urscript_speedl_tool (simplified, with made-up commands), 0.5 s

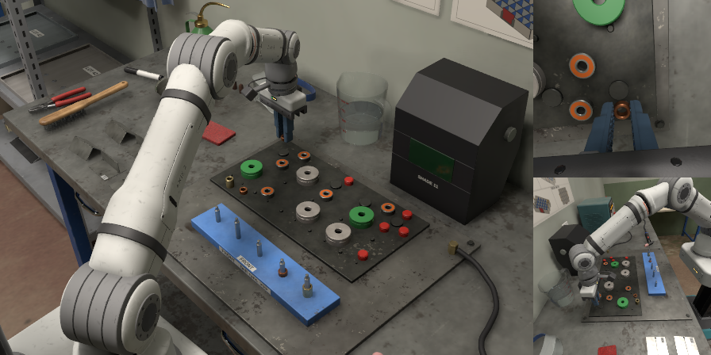R -5 855 1272, 0 100 0, -63 0 77, 16. Base. Camera 1823, -3 61 79, 100 5 0

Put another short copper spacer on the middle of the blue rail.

speedl(in_tool([0.172, -0.156, -0.040, 0.00, 0.00, 0.00]), a=5)
rq_move(255)
set_base([0.000, 0.000, 0.000])
